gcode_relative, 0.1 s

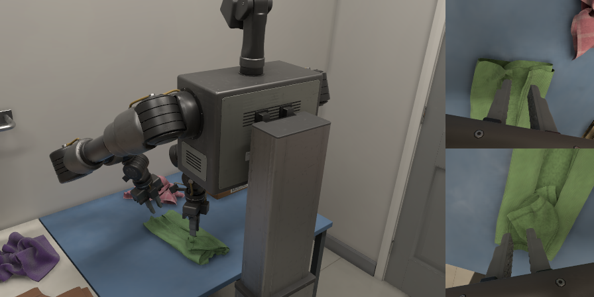R 226 54 894, 0 1 -100, 61 -79 -1, 20. L 455 78 870, 2 -35 -94, 14 -93 35, 24. Base. Camera -796 727 1755, 72 -55 -41, -59 -81 4

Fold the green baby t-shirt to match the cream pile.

T1 G91 G1 X0.3 Y-4.3 Z6.6 A0.1 B0.2 C-3.0 S19.9
T2 G91 G1 X-4.6 Y4.1 Z9.6 A1.6 B0.7 C2.1 S24.0
